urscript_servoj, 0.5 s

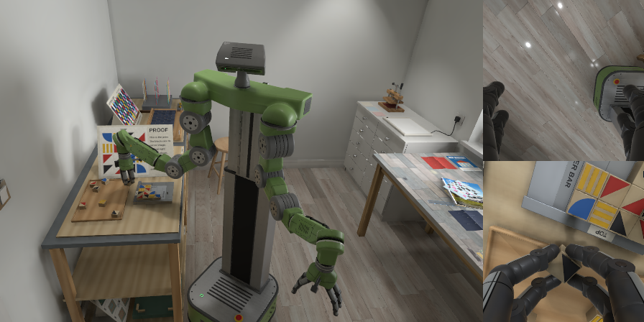R joints 75 -11 51 74 118 150 -19, 185 -582 78, 0 0 -100, 46 89 0, 5, tips 19 -11 146, 18 10 146, -18 11 146, -18 -10 146. L joints 52 -12 76 49 118 150 157, 347 531 141, 0 0 -100, 0 -100 0, 126, tips 18 74 147, 18 -74 147, -18 -74 147, -18 74 147. Torso joints 724. Base. Camera 1139 673 1094, -74 -44 -50, -53 84 5
servoj([1.3080, -0.1937, 0.8872, 1.2953, 2.0574, 2.6259, -0.3387]) # right
rq_move(245) # right
set_thumb([0.019, -0.011, 0.146]) # right
set_index([0.018, 0.010, 0.146]) # right
set_middle([-0.018, 0.011, 0.146]) # right
set_ring([-0.018, -0.010, 0.146]) # right
servoj([0.8989, -0.2056, 1.3238, 0.8595, 2.0677, 2.6107, 2.7403]) # left
rq_move(0) # left
set_thumb([0.018, 0.074, 0.147]) # left
set_index([0.018, -0.074, 0.147]) # left
set_middle([-0.018, -0.074, 0.147]) # left
set_ring([-0.018, 0.074, 0.147]) # left
set_torso([0.724])
set_base([0.000, 0.000, 0.0000])

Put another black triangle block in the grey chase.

servoj([1.4586, -0.7030, 1.1046, 1.5748, 2.0629, 2.6165, -0.7885]) # right
rq_move(255) # right
set_thumb([0.018, -0.002, 0.143]) # right
set_index([0.018, -0.004, 0.140]) # right
set_middle([-0.018, 0.000, 0.141]) # right
set_ring([-0.018, 0.002, 0.141]) # right
servoj([0.8986, -0.2057, 1.3244, 0.8590, 2.0673, 2.6115, 2.7401]) # left
